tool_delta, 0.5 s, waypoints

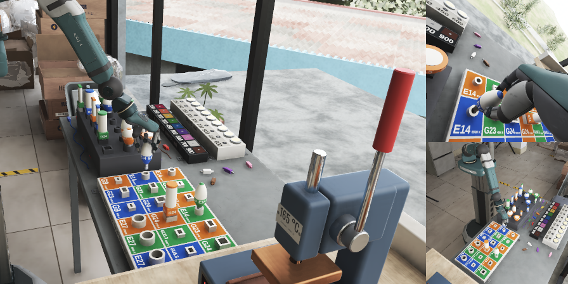R -158 646 1275, 1 100 0, 100 -1 0, 16, tips 15 25 124, 15 68 125, 7 45 62. Base. Camera 787, 4 42 90, 100 -10 0

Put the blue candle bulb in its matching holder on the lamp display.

R499500505500500500485t501511497i501489497m500500500 B500500500
